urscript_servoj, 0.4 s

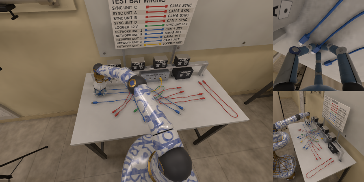R joints -10 76 53 48 -44 66 -146, 619 353 816, 0 21 -98, -98 -18 -4, 21, tips 0 -19 147, 15 9 145, -17 9 147. Torso joints 504. Base. Head -8 50. Camera 16 140 1524, 64 -9 -77, -14 -99 0
servoj([-0.1724, 1.3202, 0.9203, 0.8293, -0.7700, 1.1441, -2.5559])
rq_move(218)
set_thumb([0.000, -0.019, 0.147])
set_index([0.015, 0.009, 0.145])
set_middle([-0.017, 0.009, 0.147])
set_torso([0.504])
set_base([0.000, 0.000, 0.0000])
set_head([-0.1397, 0.8720])

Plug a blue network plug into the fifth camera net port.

servoj([-0.1790, 1.3339, 0.9151, 0.8192, -0.7731, 1.1362, -2.5579])
rq_move(226)
set_thumb([0.000, -0.018, 0.147])
set_index([0.011, 0.007, 0.146])
set_middle([-0.014, 0.008, 0.147])
set_base([0.000, 0.000, 0.0003])
